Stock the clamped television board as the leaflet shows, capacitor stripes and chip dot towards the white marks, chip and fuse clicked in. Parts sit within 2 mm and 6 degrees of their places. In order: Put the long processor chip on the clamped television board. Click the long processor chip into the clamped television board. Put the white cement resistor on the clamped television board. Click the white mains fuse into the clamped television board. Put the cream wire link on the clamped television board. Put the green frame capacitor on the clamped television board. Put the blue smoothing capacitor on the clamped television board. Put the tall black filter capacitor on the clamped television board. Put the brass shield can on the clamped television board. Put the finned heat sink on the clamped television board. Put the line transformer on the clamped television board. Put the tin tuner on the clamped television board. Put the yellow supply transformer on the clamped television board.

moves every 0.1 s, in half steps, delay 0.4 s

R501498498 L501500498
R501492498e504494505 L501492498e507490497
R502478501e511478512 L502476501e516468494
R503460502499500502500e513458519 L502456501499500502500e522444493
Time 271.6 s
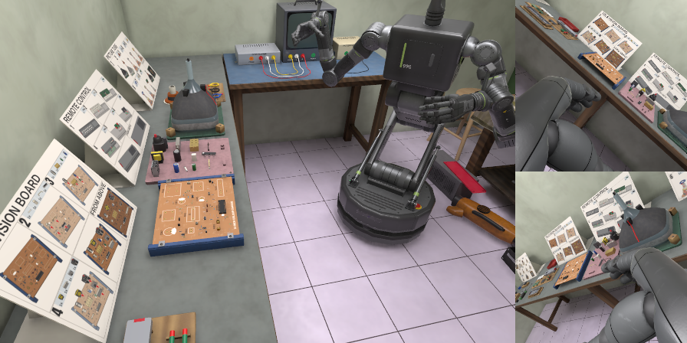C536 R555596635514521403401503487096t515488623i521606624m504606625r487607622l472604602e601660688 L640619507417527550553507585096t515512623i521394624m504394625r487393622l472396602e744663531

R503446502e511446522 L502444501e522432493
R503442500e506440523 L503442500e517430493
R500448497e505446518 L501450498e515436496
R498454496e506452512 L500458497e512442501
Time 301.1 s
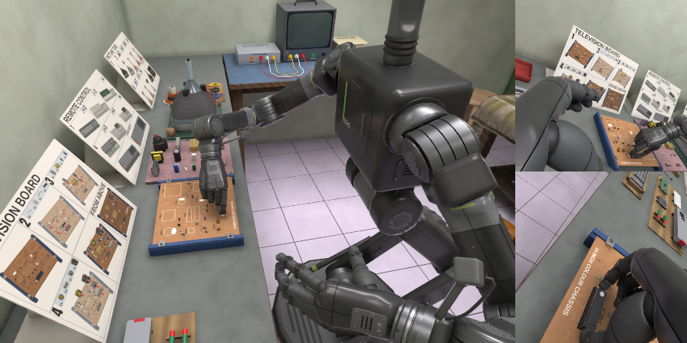C536 R473661430502600501517501401036t514511624i515582625m506544569r491540561l479540555e507629515 L523600331476526593597507523096t515512623i521394624m504394625r487393622l472396602e613635325

R499492502m500500502l500500502
R499480502r500500502
R499478502
Rt500501500
R499496502500500500500
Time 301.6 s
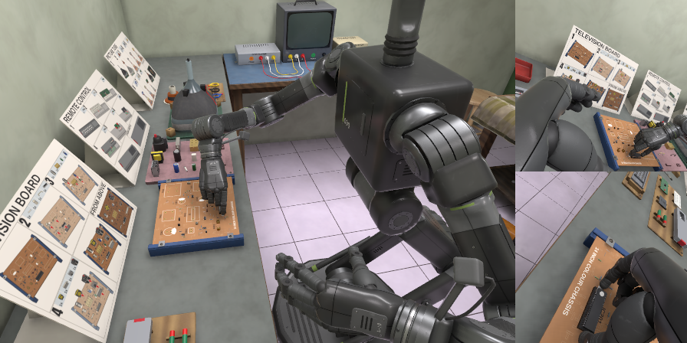C536 R473661430502600501517501401038t515510624i515582625m506543573r491540564l479539558e507629515 L523600331476526593597507523096t515512623i521394624m504394625r487393622l472396602e613635325

R499498502
hold
Rt500503500i500497500
Rt500508500i500491500
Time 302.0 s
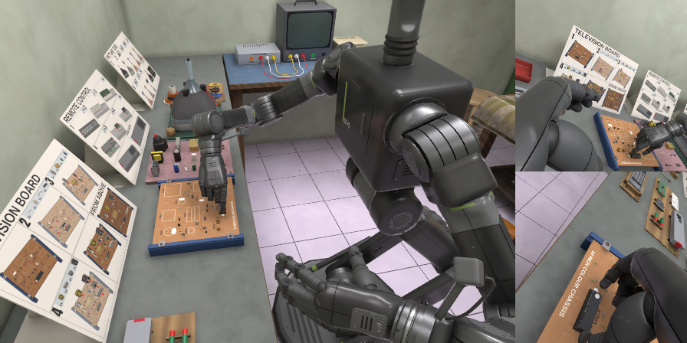C536 R473658430502600501517501401037t515510624i515582625m506543574r491540565l478539559e506628515 L523600331476526593597507523096t515512623i521394624m504394625r487393622l472396602e613635325

Rt500512500i500488500
Rt500511500i500489500
Rt500504500i500495500
Rt500502500i500497500
Rt500498500
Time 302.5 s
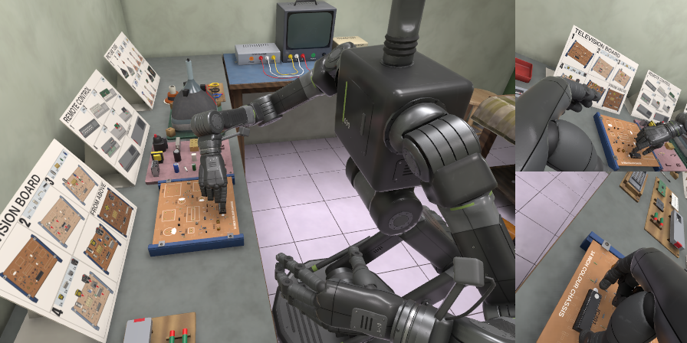C536 R473658430502600501517501401030t515515624i515577625m506543574r491540565l478539559e506628515 L523600331476526593597507523096t515512623i521394624m504394625r487393622l472396602e613635325

Rt501509498i502489498m500500499r499500499
R499504502t500501500i500499500m500500501r499500501
R499510502t501508499i501493499m500500499r499500500
R500514503t500498501i499505501m500500501r500500501
R500514503
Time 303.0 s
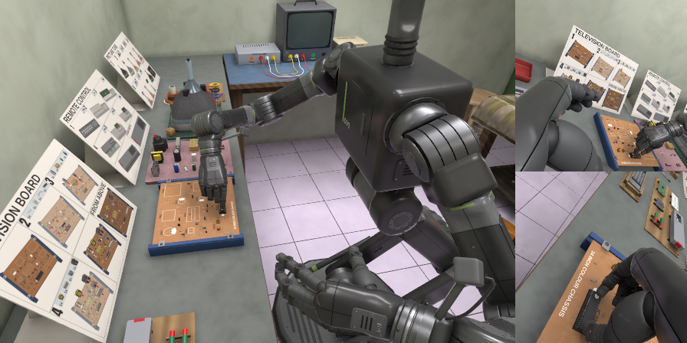C536 R473658430502600501517501401019t515522624i515569625m506543574r491540565l478539559e506628515 L523600331476526593597507523096t515512623i521394624m504394625r487393622l472396602e613635325

R500516503
R500518503i499506501
R500520503t499496501i498507501
Rt499496501i498508502
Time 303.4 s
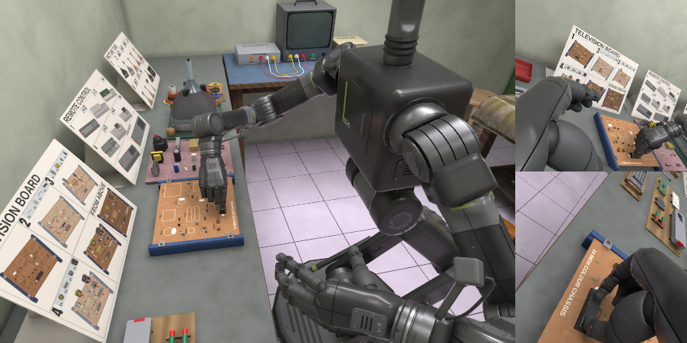C536 R473659430502600501517501401011t515528624i516564625m506543574r490540566l478539559e507628515 L523600331476526593597507523096t515512623i521394624m504394625r487393622l472396602e613635325

R499520504i499508502
Rt499495501i499509502
Rt499494501i499510501
hold
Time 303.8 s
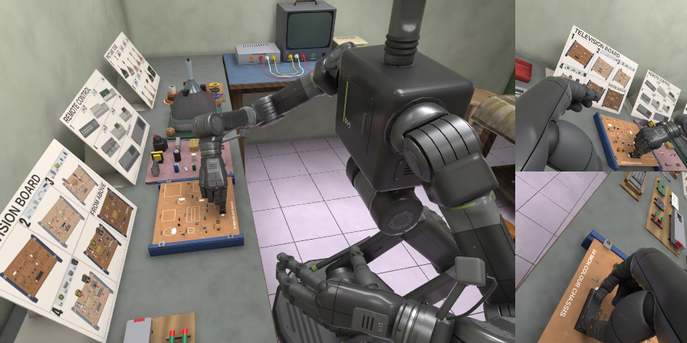C536 R473659430501600500517500401011t516527624i516564624m506543574r490540566l478539559e507628515 L524600331476526593597507523096t515512623i521394624m504394625r487393622l472396602e612635325

R500512503t498491501i498514501
R500496503t498490502i498514502
R499482504t498489502i498513502
R497470508499500502500t500494501i500503501
R491468520498500506500t501502499i501494499
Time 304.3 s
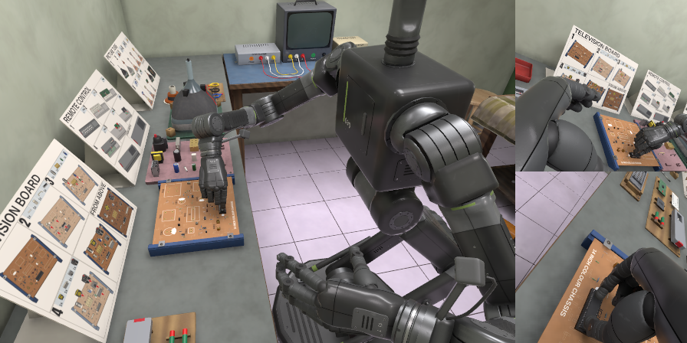C536 R473659430501600501517500401012t516528624i516566624m506543574r490540566l478539559e506628514 L524600331476526593597507523096t515512623i521394624m504394625r487393622l472396602e612635325

R483476542498500510500t501505499i501492499
R473486566497500518500t501505499i501494499
R465492585497500522500i500497500
R459496596496500524500i500498500
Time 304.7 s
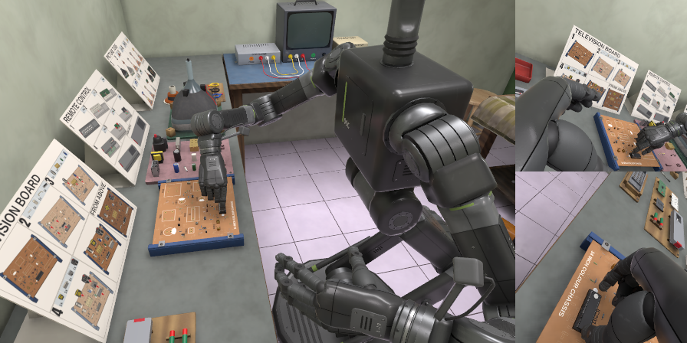C536 R473656431501600501517501401028t514518626i514578626m506543574r490540566l478539559e506627516 L523600331476526593597507523096t515512623i521394624m504394625r487393622l472396602e612635325

R456500601494502525500
R455500603496502527500
R456500601496500527500
R456500601496500527500
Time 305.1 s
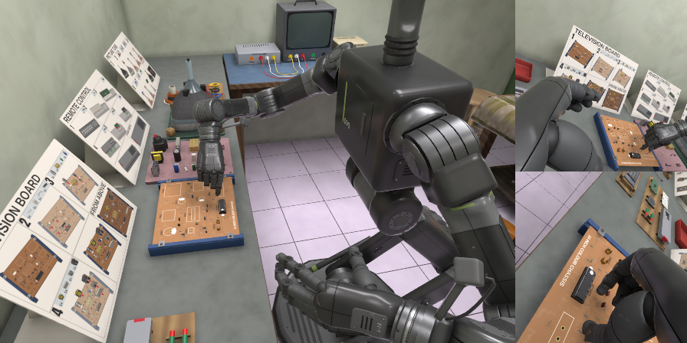C536 R467653442490599499517501401020t515523624i515572625m506543574r490540566l478539559e510624524 L523600331476526593597507523096t515512623i521394624m504394625r487393622l472396602e612635325

R455502603496500527500
R456502601496502527500
R457502599496502527500
R459506593497500525500
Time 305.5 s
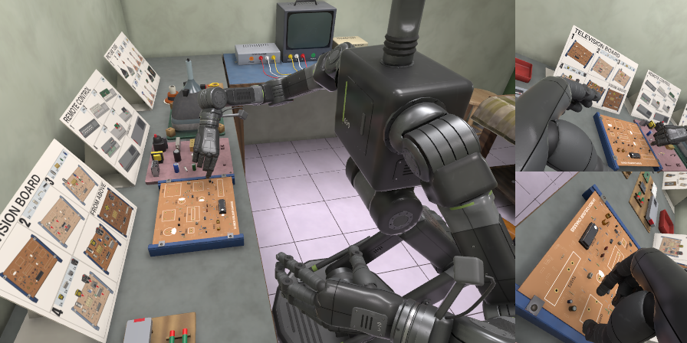C536 R457653464470595496516500401019t515523624i515571626m506543574r490540566l478539559e522618541 L523600331476527593597507523096t515512623i521394624m504394625r487393622l472396602e613635325

R463510584497500522500
R469516569497500518500
R477522550498502513500
R485522528499500509500
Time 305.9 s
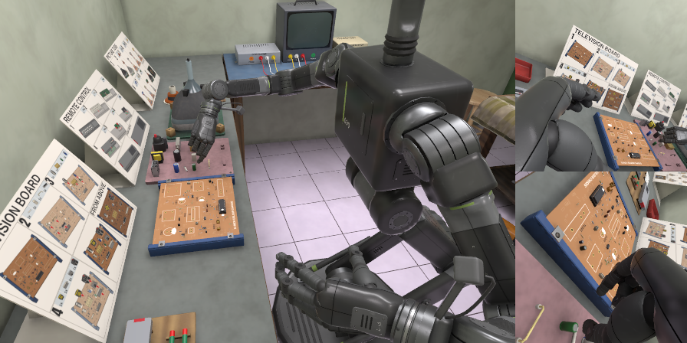C536 R448653485453588493515500401019t515523624i515571626m506543574r490540566l478539559e531614549 L523599332476527593597507523096t515512623i521394624m504394625r487393622l472396602e613635325

hold
R497504500502500501500
hold
R500500500
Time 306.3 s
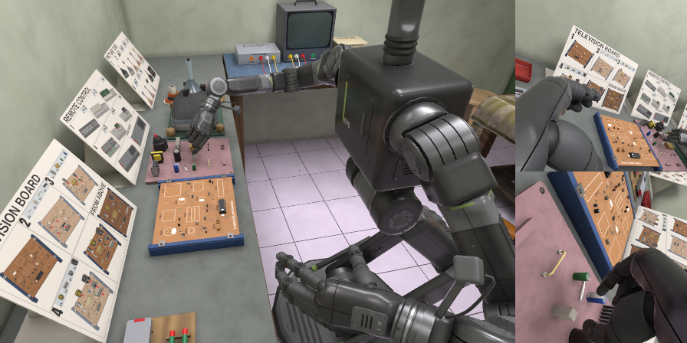C536 R442656497443582491515500401019t515523624i515571626m506543574r490540566l478539559e535614550 L523599332476527593597507523096t515512623i521394624m504394625r487393622l472396602e613635325

R500502500t500502500i500497500
R502518501498498499500t500504500i500495500
R503532502t500505500i500495500
R502534501t500505500i500494500
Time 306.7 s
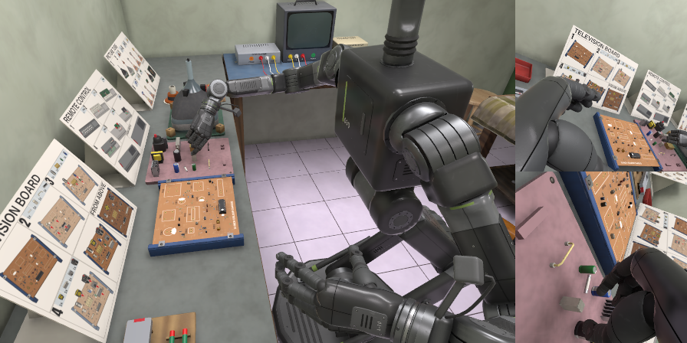C536 R441657498442581492515501401019t515523624i515571626m506543574r490540566l478539559e535614550 L523599332476527593597507523096t515512623i521394624m504394625r487393622l472396602e613635325

R500524500t500504500i500494500
R500514500t500504500i500494500
R500506500t500504500i501494500
R497502500t500504500i501494500
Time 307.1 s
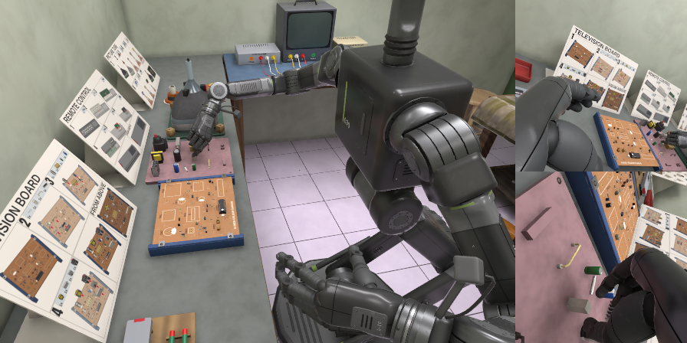C536 R442661498442581491516500401013t515527624i515566626m506543574r490540566l478539559e535617550 L523599332476527593597507523096t515512623i521394624m504394625r487393622l472396602e613635325

Rt500504500i501494500
Rt500505500i500497500
Rt500503499i500495498m500500499
Rt500504498i501493497m500500497r500500497l501500498
